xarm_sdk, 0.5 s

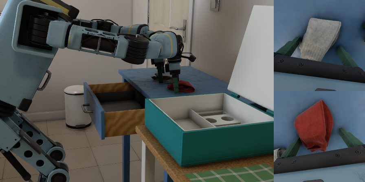R 658 -125 159, 11 -6 -99, -44 -90 0, 110. L 657 58 159, 12 -6 -99, -45 -90 0, 110. Base. Camera 38 -1456 559, 29 92 -28, 95 -30 1
right.set_servo_cartesian([657.9, -124.8, 158.8, 179.9, -7.4, -25.9])
right.set_gripper_position(850)
left.set_servo_cartesian([656.7, 58.2, 158.9, 179.8, -8.0, -26.5])
left.set_gripper_position(846)
base.move(0.0, 0.0, 0.0)

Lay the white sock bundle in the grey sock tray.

right.set_servo_cartesian([657.2, -125.1, 157.8, 179.7, -7.3, -25.9])
right.set_gripper_position(320)
left.set_servo_cartesian([656.6, 58.3, 158.9, 179.8, -8.0, -26.4])
left.set_gripper_position(497)
base.move(-0.1, 0.0, 0.0)
